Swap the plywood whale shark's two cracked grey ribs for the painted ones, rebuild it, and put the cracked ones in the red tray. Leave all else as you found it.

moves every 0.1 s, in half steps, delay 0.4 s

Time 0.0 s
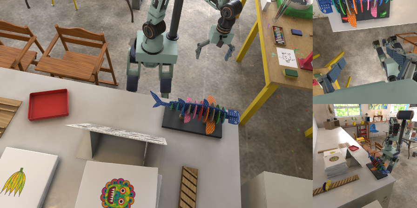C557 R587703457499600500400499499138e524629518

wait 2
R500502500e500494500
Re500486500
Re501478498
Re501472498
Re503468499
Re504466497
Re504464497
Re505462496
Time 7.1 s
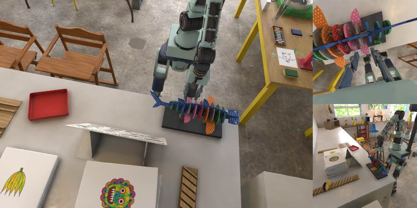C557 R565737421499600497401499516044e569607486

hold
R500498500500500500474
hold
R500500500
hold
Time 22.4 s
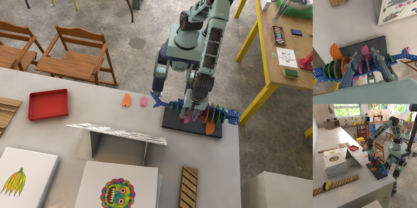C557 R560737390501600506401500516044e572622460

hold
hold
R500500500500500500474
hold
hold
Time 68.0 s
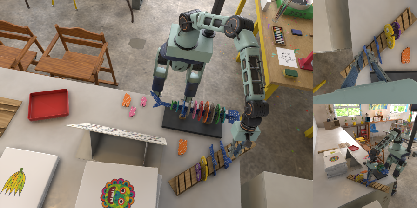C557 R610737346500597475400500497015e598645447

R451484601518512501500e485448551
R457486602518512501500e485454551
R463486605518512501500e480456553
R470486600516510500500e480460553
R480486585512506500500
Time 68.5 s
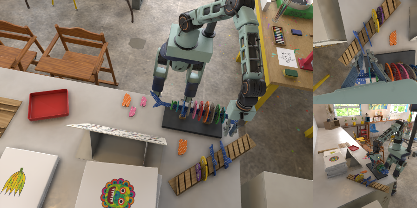C557 R601725368500599486400501506015e594628460

R489490562506504501500
R494494540504502500500
R497496521
hold
hold
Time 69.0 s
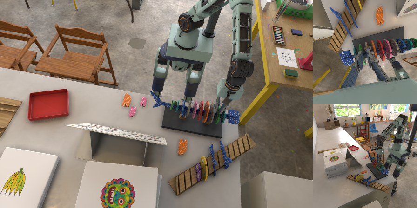C557 R593721395500600498401500515015e588615476

R500504500
R499510502502500501500
R499520502
R502536501502500501500
R501544503
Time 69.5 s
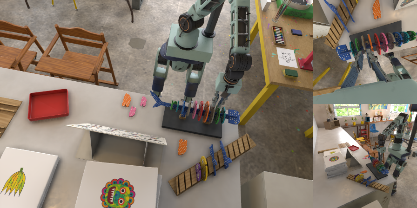C557 R592720400500600500401500516015e587613479

R500538500
R498524499
R500512500
hold
hold
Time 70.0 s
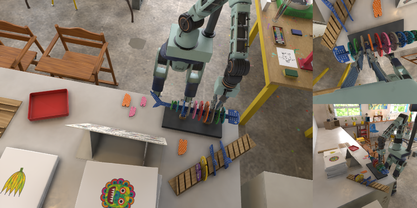C557 R592727401499600501401499516015e588615476

R500500500500500500485
hold
hold
hold
hold
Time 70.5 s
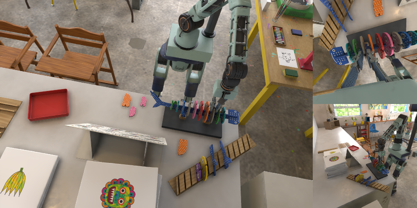C557 R592731401500600501401499516015e589616475

hold
R500486500
R500470500
R500452500
R500438500
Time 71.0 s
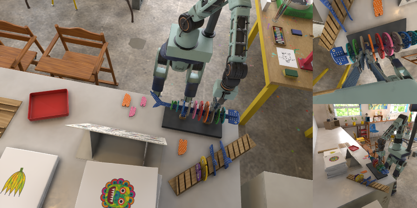C557 R592731401500600501401499516005e589616475

R498424499
R496414500
R484404500
R470396500502500501500
R446400498
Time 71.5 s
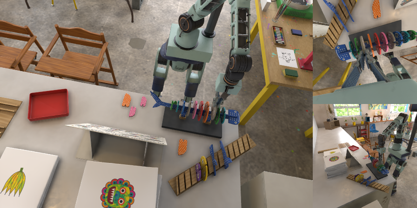C557 R592719401500600501401499516005e587613479

R427416496
R404438495e477494505
R395464497e480498498
R388486495e479498493
R383500497497504501500e477500492
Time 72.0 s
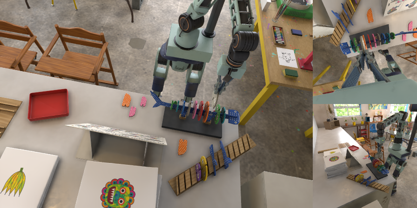C557 R581690400499600501401499516005e578608486

R379510500496508500500
R382514503492514498500
R382520506489520496500
R386524508482526495500
R386526508479532493500
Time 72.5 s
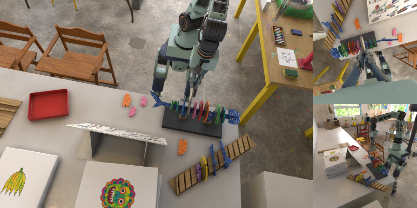C557 R553686400500600501402500518005e573608485

R387526511478536490500
R387530511478538490500
R389532512478540490500
R389534512475540491500
R389534512475540491500e470508479
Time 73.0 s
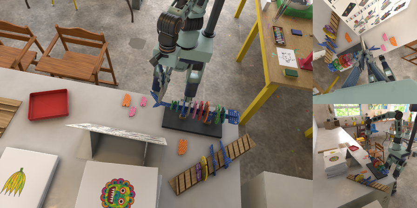C557 R521692403505599485409511540005e565607486

R389536514478540490500
R389538514478540490500
R389540514475540491500
R389540514475540491500
R391542515476540489500
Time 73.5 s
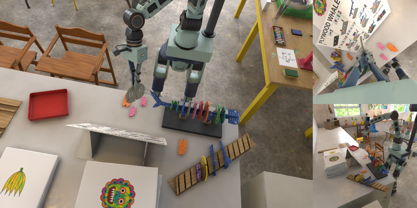C557 R490701407505592462431531566005e556608483

R392544514478540490500e437536470
R392544514476540489500e434540470
R392544514475540491500
R394546515475540491500
R397548514475540491500
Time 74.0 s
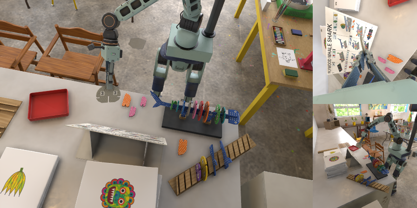C557 R460712411496582443463552577005e540615475

R397548512476538489500
R397550514476538489500
R397550514478538490500e436564492
R397552514480536491500e438568493
R399552513482528495500e436572501
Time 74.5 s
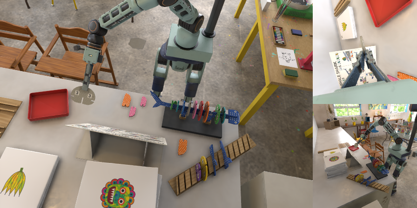C557 R430725416479569431498571571005e520627470

R401552514486522497500
R414550512490514497500
R427542508494510499500
R451530502
R471518498
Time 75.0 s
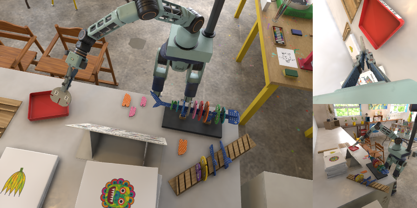C557 R398741423461558428525582552005e497650471

R489506496
hold
hold
hold
hold
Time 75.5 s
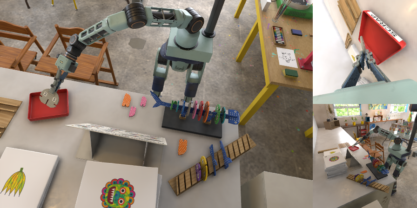C557 R386748425458556429528583549005e489661474

hold
R501500498
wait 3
R503512504498500499500
R504528505
R503542504498502499500
R502546501
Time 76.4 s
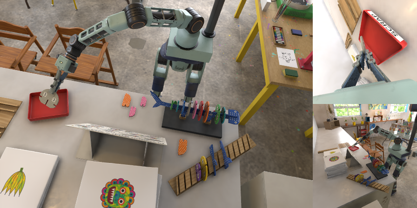C557 R386748424458556429527583549005e489662474

R502542501
R501530503
R501516503501500498500
R500504500
hold
